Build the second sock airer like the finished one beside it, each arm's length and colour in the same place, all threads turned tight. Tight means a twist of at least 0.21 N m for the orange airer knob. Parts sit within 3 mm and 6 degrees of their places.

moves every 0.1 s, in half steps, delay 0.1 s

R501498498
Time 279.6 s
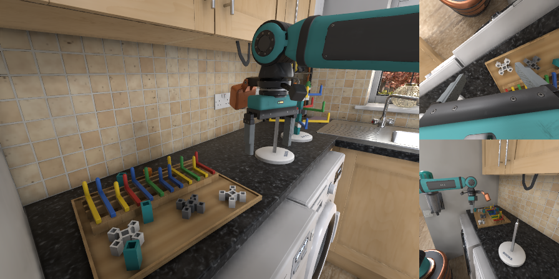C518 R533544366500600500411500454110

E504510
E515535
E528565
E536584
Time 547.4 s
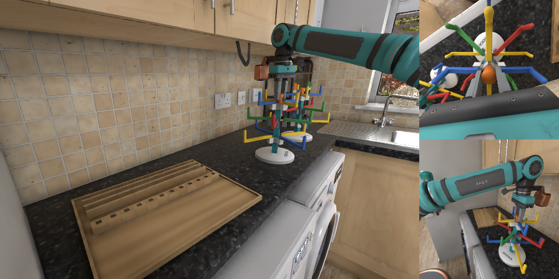C518 R569525460500600501417500444028

R501496498500530500492
R501496498499560502500
R501496498499590502500
R501496498499614502500
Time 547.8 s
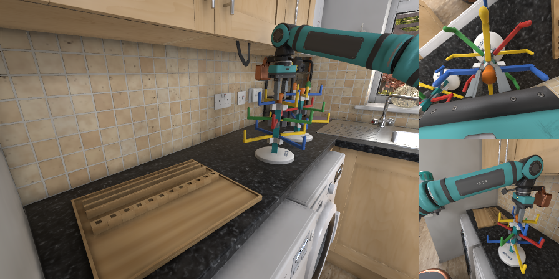C518 R569525460500600501411500454028

R501496498499626502500
R502496498500632502500
R502496498500634502500
R502496498500634502500
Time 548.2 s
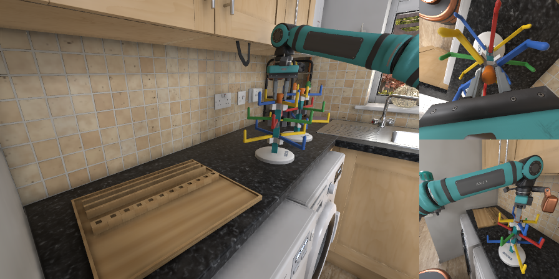C518 R569525460500600501401500516028

R503496497499634503500
R503496498499634503500
R503496497500634503500
R504496498500634503500
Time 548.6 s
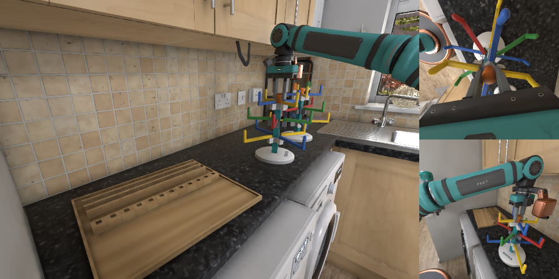C518 R568525460500600500436500577028

R504496497501634503500
R503496497501624503500
R505496497500604502500
R504496496500576502500
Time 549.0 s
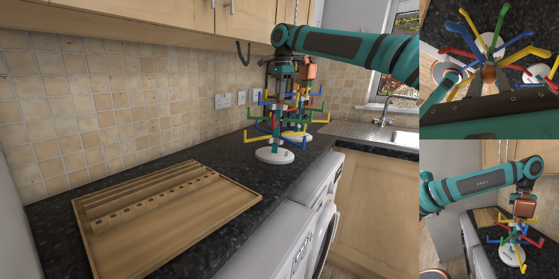C518 R568525460500600500502500600028

hold
hold
hold
R505496496500502500500
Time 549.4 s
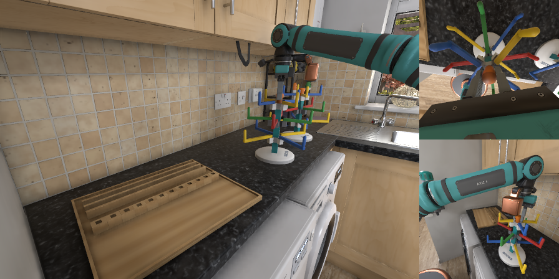C518 R568525460500600500534500594028

hold
hold
hold
R505496496500500500513
hold
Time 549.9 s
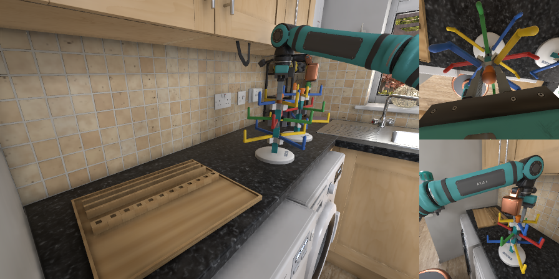C518 R568525460500600500535500594028

hold
hold
R500500500500488500500
R499498498500468500500
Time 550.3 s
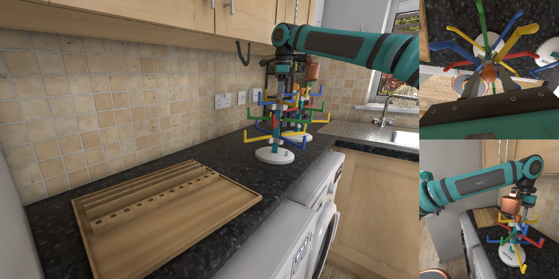C518 R569525460500600500535500594041

R501498497500440500500
R501498497502410499500
R501498498502386500500
R502498498502374500500
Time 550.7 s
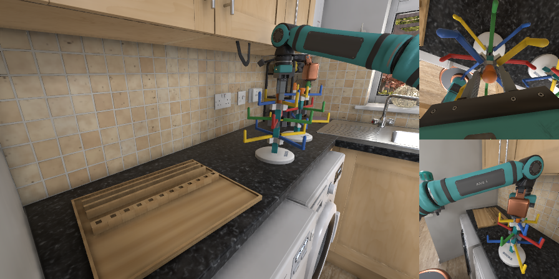C518 R569525460500600500504500600041

R502498498502368500500
R502498498500366500500
R501498498501366498500
R501498498501366498500
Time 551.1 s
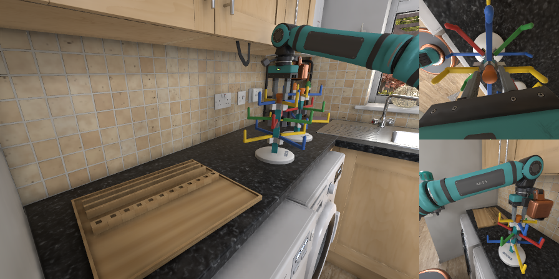C518 R569525460499600500438499578041

R501498499503366500500
R502498499503366500500
R503496496500366500500
R501498498500366500500
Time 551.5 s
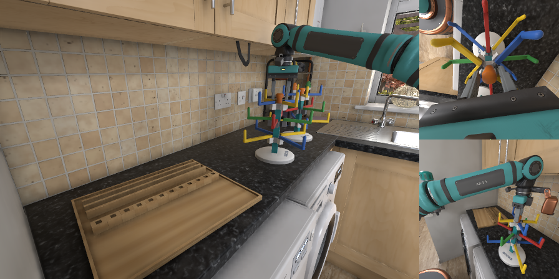C518 R569525460500600501402499518041

R502498498500376500500
R502498498502396500500
R502498499502426501481
R501496498500456500500
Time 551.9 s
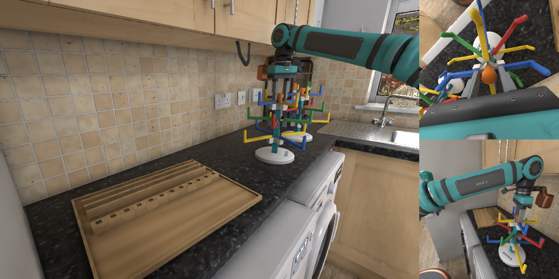C518 R569526460500600501411500455041

R501498498500480500500
hold
R501498498500510500500
R501498498500530500492
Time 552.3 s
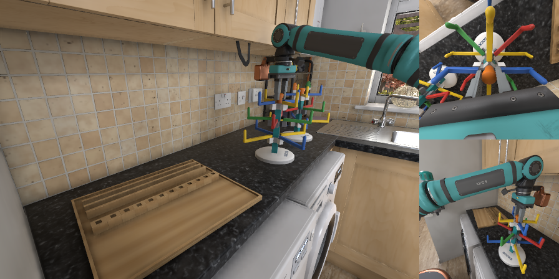C518 R569526460499600501417500444028

R501498498500560500500
R501498498499590502500
R501498498499614502500
R501496498499626502500
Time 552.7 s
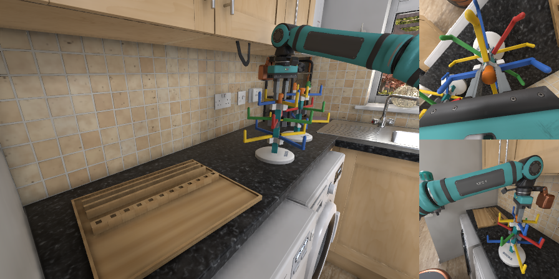C518 R569526460500600501404500473028

R502496498500632502500
R502496498500634502500
R502496498498634502500
R504496499499634503500
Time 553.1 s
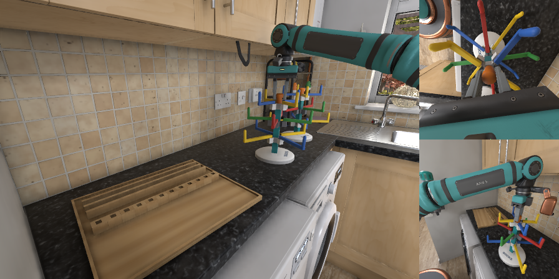C518 R568526460500600501409500542028

R503496498499634503500
R503496497500634503500
R504496498500634503500
R504496497501634503500
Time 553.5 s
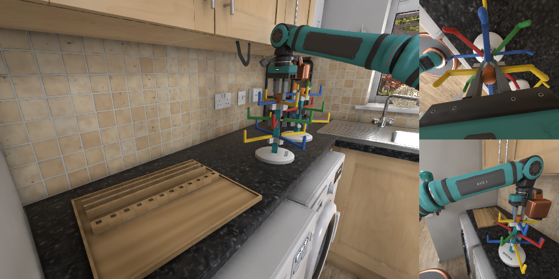C518 R568526460500600500459500591028

R503496497499624502500
R505496497500604502500
R504496496500576502500
hold
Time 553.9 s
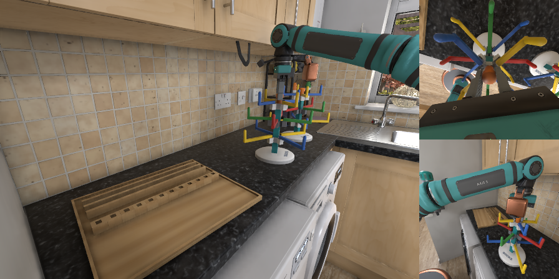C518 R568526460500600500522500598028

hold
hold
hold
hold
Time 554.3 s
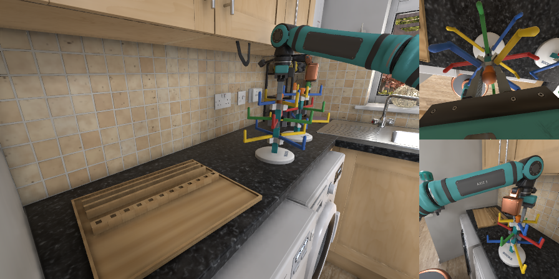C518 R568526460500600501535500594028

R505496496500500500513
hold
hold
hold
R500500500501496502500
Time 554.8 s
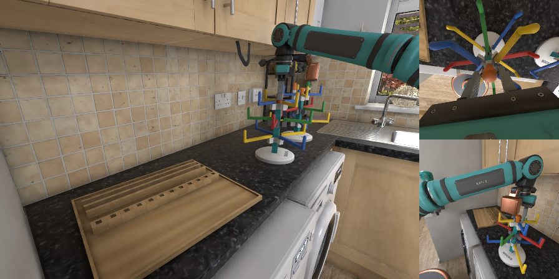C518 R569525460500600501535499594041

R499498498501480502500
R501498497500458500500
R501498497500424500500
R502498499502396499500
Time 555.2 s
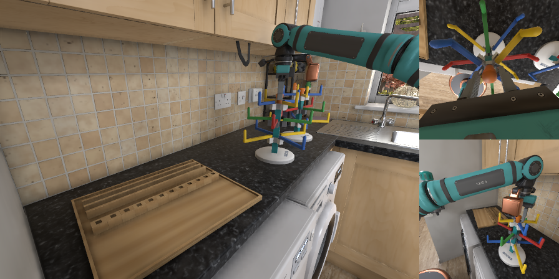C518 R569525460499600501528500596041

R502498498502378500500
R502498498502370500500
R502498498502368498500
R501498498501366498500
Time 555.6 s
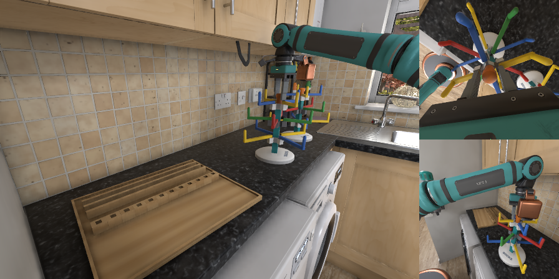C518 R569526460499600501470499595041

R501498498501366498500
R501498498501366498500
R502498499502366499500
R503498498502366499500
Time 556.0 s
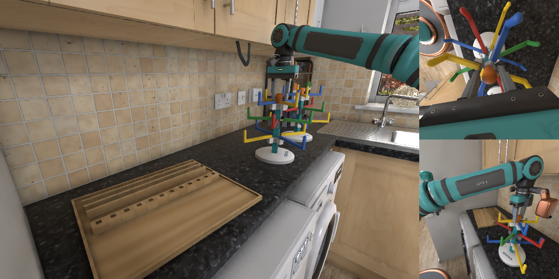C518 R569526460500600500414500552041

R501498497500366500500
R502498498500370500500
R502496498500386500500
R502496498502408500481
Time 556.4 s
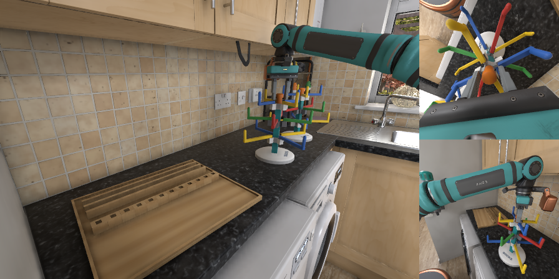C518 R569526460500600500402500482041

R503496499502442501500
hold
R501498498500488500500
R501498498500500500492
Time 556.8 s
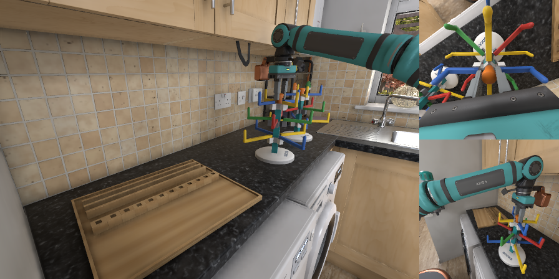C518 R569526460500600501416500445028

R501498498500518500500
R501498498499542502500
R501498498499576502500
R501498498499604502500
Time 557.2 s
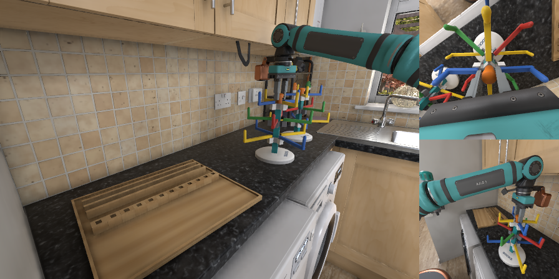C518 R569526460500600501413500451028

R501498498499622502500
R501498498499630502500
R502498498500632502500
R502498498500634502500
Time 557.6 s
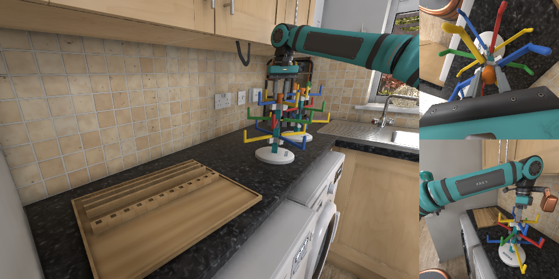C518 R569526460500600501400500507028

R501498498499634502500
R503498497500634504500
R503498498500634503500
R503498497500634503500
